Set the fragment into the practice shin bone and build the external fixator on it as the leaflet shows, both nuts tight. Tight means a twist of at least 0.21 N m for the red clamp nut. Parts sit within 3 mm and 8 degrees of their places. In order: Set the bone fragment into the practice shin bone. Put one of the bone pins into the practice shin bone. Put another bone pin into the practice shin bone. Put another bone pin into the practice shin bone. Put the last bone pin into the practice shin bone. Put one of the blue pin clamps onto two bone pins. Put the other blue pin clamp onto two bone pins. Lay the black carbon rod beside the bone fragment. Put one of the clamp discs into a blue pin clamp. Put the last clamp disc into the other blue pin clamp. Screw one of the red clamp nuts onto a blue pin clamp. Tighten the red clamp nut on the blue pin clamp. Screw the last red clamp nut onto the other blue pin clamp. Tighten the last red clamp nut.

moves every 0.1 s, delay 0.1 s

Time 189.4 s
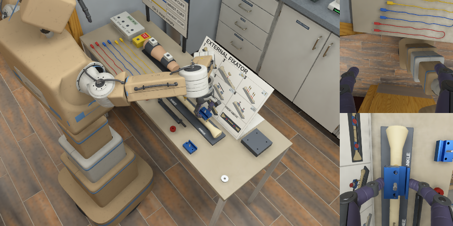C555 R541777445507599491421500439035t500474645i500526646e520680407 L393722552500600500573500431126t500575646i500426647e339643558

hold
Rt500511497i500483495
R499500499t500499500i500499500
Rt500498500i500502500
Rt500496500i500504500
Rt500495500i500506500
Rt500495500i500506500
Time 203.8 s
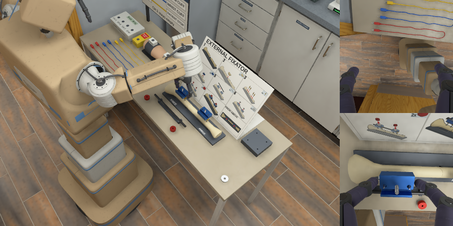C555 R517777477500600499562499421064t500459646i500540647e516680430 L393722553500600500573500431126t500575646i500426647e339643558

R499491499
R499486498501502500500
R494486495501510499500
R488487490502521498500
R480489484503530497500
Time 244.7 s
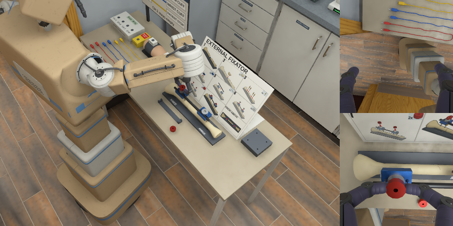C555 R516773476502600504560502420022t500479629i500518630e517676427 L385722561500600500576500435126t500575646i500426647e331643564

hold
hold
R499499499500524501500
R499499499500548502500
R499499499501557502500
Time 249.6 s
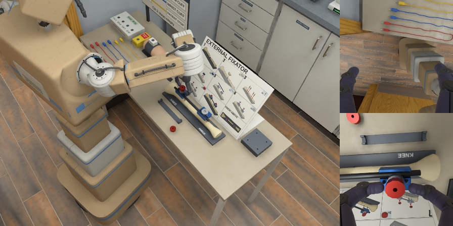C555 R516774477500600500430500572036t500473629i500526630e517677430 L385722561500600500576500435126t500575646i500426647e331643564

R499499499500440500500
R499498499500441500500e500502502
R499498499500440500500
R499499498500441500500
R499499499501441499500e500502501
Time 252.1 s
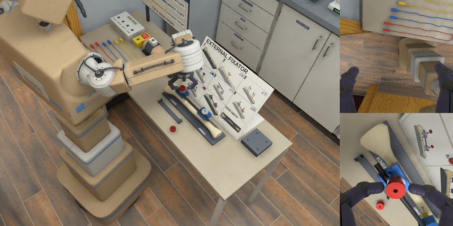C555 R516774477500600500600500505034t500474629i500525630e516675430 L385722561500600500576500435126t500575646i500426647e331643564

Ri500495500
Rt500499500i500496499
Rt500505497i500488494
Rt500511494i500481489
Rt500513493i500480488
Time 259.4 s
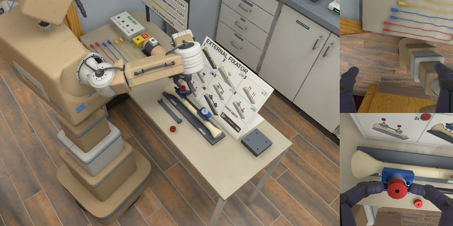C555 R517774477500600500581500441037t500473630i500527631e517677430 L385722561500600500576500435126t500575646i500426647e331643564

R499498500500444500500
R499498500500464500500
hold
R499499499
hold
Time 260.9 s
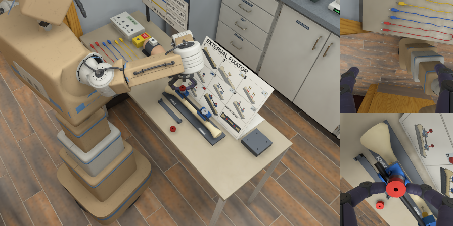C555 R517774476500600500600500505025t500478630i500520630e517675429 L385722561500600500576500435126t500575646i500426647e331643564

R499499500500504500500i500481489
R499498500500525500500t500515493i500479489
R499498499500547500500
R499498499500557500500
R498499499500560500500
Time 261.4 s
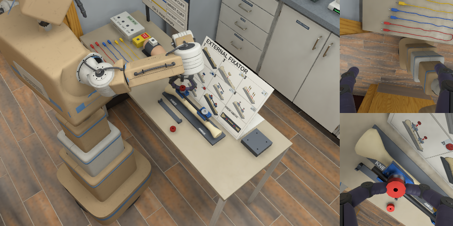C555 R517774476500600500591500460022t500480629i500519630e517678429 L385722561500600500576500435126t500575646i500426647e331643564

R498499500500560500500
R499498500500560500500e500503502
R499499500500560500500
R498499500499559500500
R498499499499560500500
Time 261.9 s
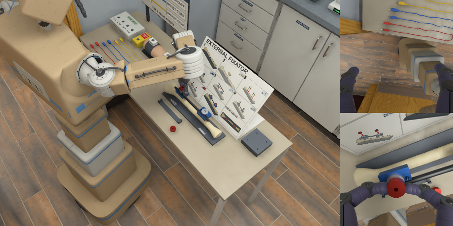C555 R516774476500600500505500400022t500480629i500519630e518681428 L385722561500600500576500435126t500575646i500426647e331643564

R499499499500560500500e500504502
R499499499500559500500e499497503
R499498500500561500500
R498498500499560500500
R498499499499560500500e500499503
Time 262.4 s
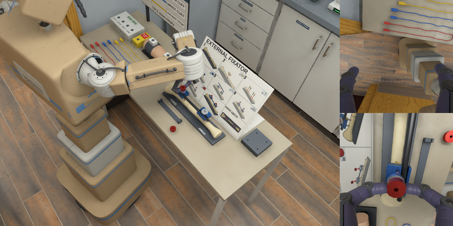C555 R516774477500600500418500442022t500480629i500519630e518682428 L385722561500600500576500435126t500575646i500426647e331643564

R499499499500560500500
R499499500500560500500
R499499500500560500500e499499504
R499499499500561500500
R499498499500561500500
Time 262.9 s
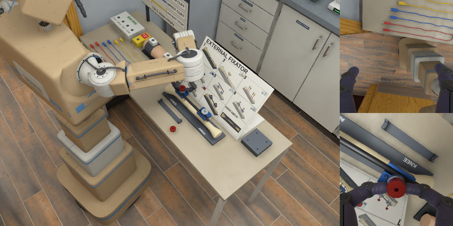C555 R516774477500600500412500548022t500480629i500519630e518682428 L385722561500600500576500435126t500575646i500426647e331643564

R499499499500560500500e500499501
R500499499500559500500
R500498500500559500500e500502502
R499499499500560500500e500498501
R499499499500560500500
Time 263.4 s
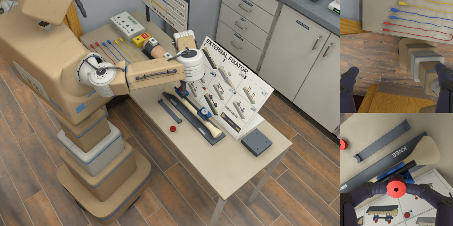C555 R516774477500600500505500600022t500480629i500519630e518683428 L385722561500600500576500435126t500575646i500426647e331643564

R499498499500560500500e500503501
R499499499500556500500
R499499499500535500500
hold
hold
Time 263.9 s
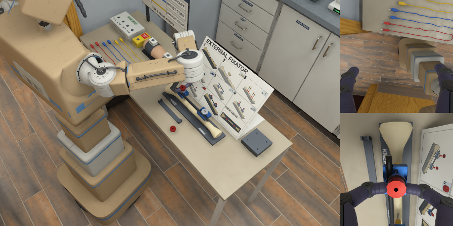C555 R517774477500600500585500553022t500480629i500519630e518684428 L385722561500600500576500435126t500575646i500426647e331643564

hold
Rt500507497i500488495
Rt500500501i500499500
Rt500498500i500502500
Rt500496500i500504500
Rt500496499
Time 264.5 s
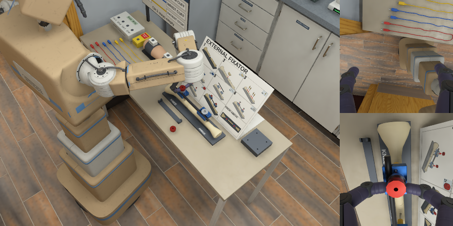C555 R516774477500600500585500552027t500478630i500521630e518684427 L385722561500600500576500435126t500575646i500426647e331643564

Ri500503500
Rt500499500
hold
R499498499500487500500t500499501i500503500
R499498500500464500500i500502500
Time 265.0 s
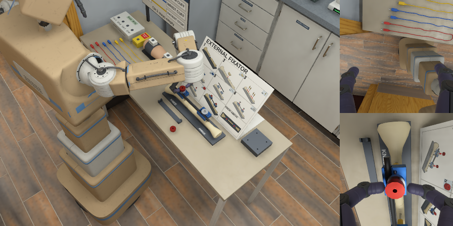C555 R516774477500600500581500558034t500474630i500525630e518684427 L385722561500600500576500435126t500575646i500426647e331643564

R499499500500448500500e499493504
R499499500501442500500
R499498500501442500500
R499498499500440500500
R499499499500442499500e498492506
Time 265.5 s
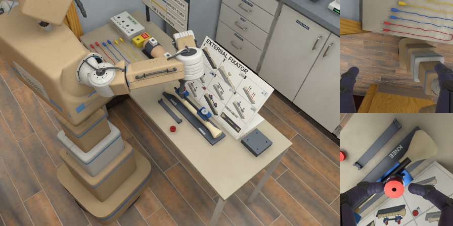C555 R516774477499600500503500600036t500473630i500526631e518681428 L385722561500600500576500435126t500575646i500426647e331643564

R499499500500442499500
R499498500500440500500
R499498499500441500500
R498498499500441500500
R498499499500441500500
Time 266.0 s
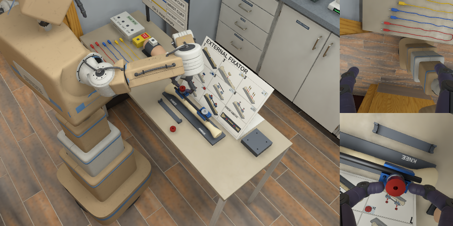C555 R516774477500600500412500548036t500473630i500526631e517678430 L385722561500600500576500435126t500575646i500426647e331643564

R499499499500442500500
R499498499500441500500e500502502
R499498499500442500500
R499499499500441500500
R499499499501441500500e500500500
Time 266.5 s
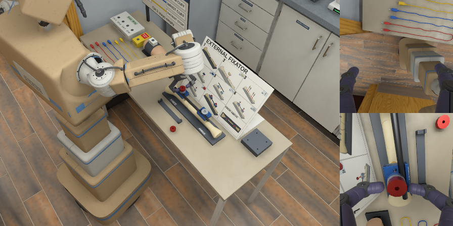C555 R516774477499600499423499436036t500473630i500526631e517676430 L385722561500600500576500435126t500575646i500426647e331643564

R499499499501442500500
R499499498500442499500e500501501
R499498499500441499500e500503502
R499499499500442500500
R499498499500441500500
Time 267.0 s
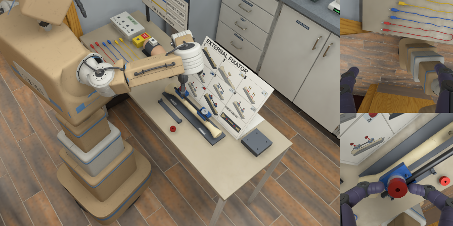C555 R516774477500600500521500402036t500473630i500526631e517677430 L385722561500600500576500435126t500575646i500426647e331643564

R499498499500442500500e500501501
R499499499500440500500
R500499499500453500500
R499498500500478500500
R499499499
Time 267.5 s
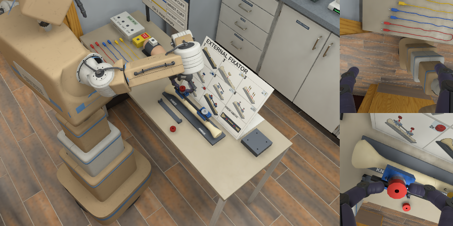C555 R516774477500600500587500451036t500473630i500526631e517676430 L385722561500600500576500435126t500575646i500426647e331643564

hold
hold
R499498498501499500500
R499498497501498500500t500506500i500495500
hold
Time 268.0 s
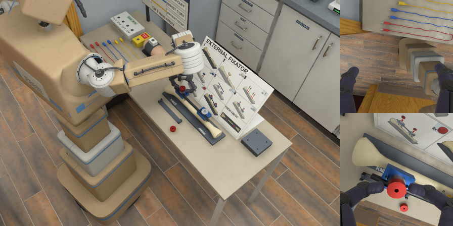C555 R516774476500600500588500453036t500474630i500526631e517676429 L385722561500600500576500435126t500575646i500426647e331643564

Ri500495500
Rt500498500i500495500
Rt500499499i500496499
Rt500506496i500488494
Rt500513493i500482489
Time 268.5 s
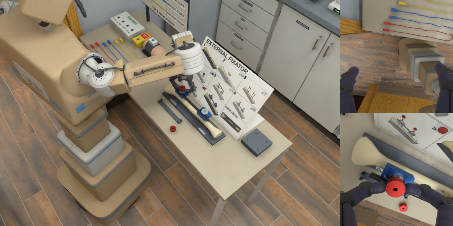C555 R516774476500600501588500453026t500477630i500520631e517676429 L385722561500600500576500435126t500575646i500426647e331643564

Rt500514493i500481489
R499498499500504500500t500515493i500480489
R499498500500524500500
R499499500500546500500i500479489
R499499499499557500500
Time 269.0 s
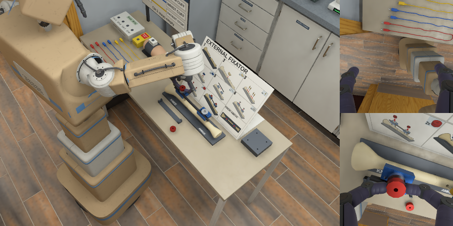C555 R516774476500600501575500433022t500480629i500519629e517677429 L385722561500600500576500435126t500575646i500426647e331643564

R499498499500559500500
R499498500500560500500
R499499500500558500500
R499499500499558500500
R499498500499558500500
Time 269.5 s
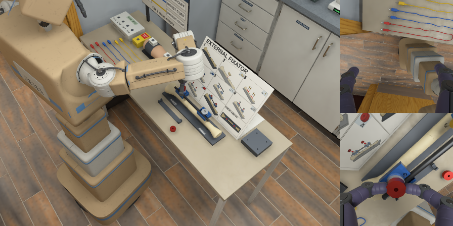C555 R516774476500600500475500403022t500480629i500519630e518681428 L385722561500600500576500435126t500575646i500426647e331643564

R499498500500558499500e499499505
R498499499500559499500
R498499499500559500500e500499501
R499499499500559501500e499499503
R499498500500559500500e499498504
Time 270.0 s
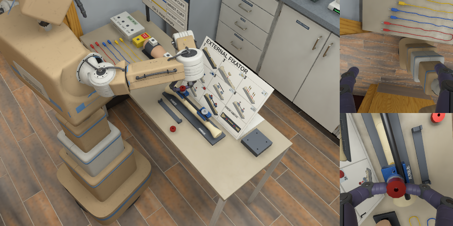C555 R516774476500600500401500488022t500480629i500519630e518682428 L385722561500600500576500435126t500575646i500426647e330643564

R499498500500559500500
R499499499500558500500e500502502
R499499499500558500500e500498501
R499498500500560500500
R499498499500558500500e500503501
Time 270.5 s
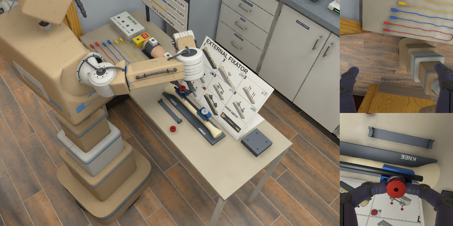C555 R516774477500600500436500577022t500480629i500519630e518682428 L385722561500600500576500435126t500575646i500426647e331643564

R499499499500558500500e500498501
R499499499500559500500
R499498500500559500500e500503502
R499498499500559500500e500499501
R499499499500559500500
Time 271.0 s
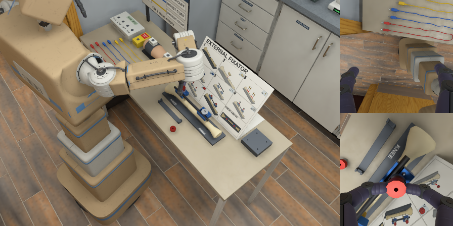C555 R516774477500600500538500592022t500480629i500519630e518683428 L385722561500600500576500435126t500575646i500426647e331643564

R499499499500555500500e501503499
R499498499500534500500
hold
R499499499500502500500
hold
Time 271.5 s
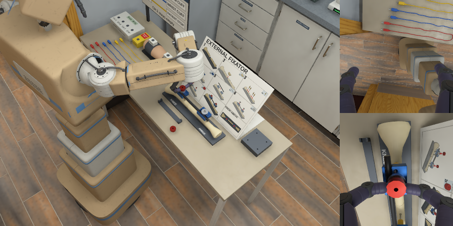C555 R516774477499600500586500552022t500480629i500519630e518683428 L385722561500600500576500435126t500575646i500426647e331643564

Rt500510495i500483491
Rt500504499i500494498
Rt500499500i500501500
Rt500497500i500503500
Rt500495500i500504500
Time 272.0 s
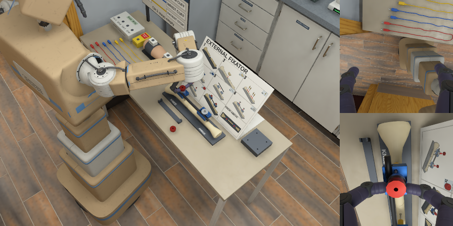C555 R516774476499600500586500552027t500478630i500521630e518683428 L385722561500600500576500435126t500575646i500426647e331643564

hold
Rt500498500
Ri500502500
R499498500500496499500t500499500i500503500
R499498500501476499500
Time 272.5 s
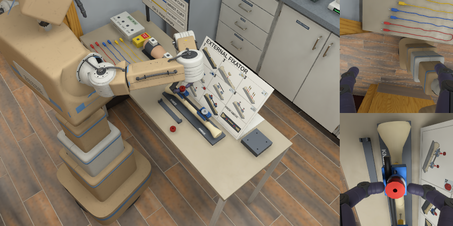C555 R517774477500600500584500554034t500474630i500525630e518683428 L385722561500600500576500435126t500575646i500426647e331643564

R499498499500455500500
R499499499500444500500e498493506
R499499500500441500500
R499498500500440500500
R499499500500441500500
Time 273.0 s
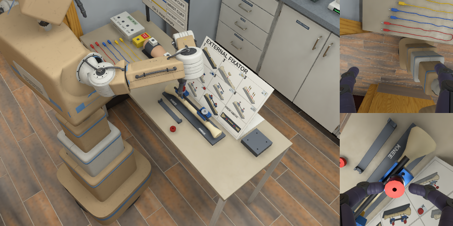C555 R517774477500600500513500599036t500473630i500526630e518681428 L385722561500600500576500435126t500575646i500426647e331643564

R499499500500442500500e498491505
R499498499500441500500
R499498499500440500500
R498499499500441500500
R498499499500442500500e499499504
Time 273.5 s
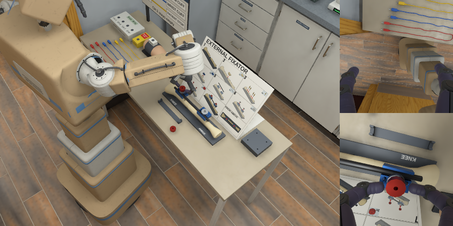C555 R516774477499600500418500557036t500473630i500526630e517677430 L385722561500600500576500435126t500575646i500426647e331643564

R499498499500442500500
R499498499500443500500e500503502
R499498499500442499500
R499499499500442499500
R499499500500442500500e500501502
